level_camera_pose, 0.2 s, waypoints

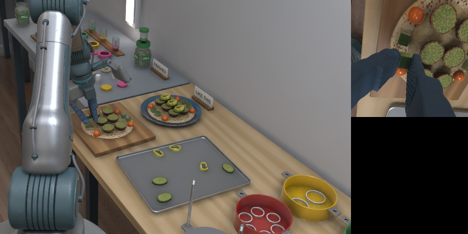R -196 797 1269, 18 98 11, 83 -21 52, 15. Base. Camera 868, 5 52 85, 100 -9 0
R451699567518598511583479552015 B500500500

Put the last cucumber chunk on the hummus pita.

R451701567517598511580479556012
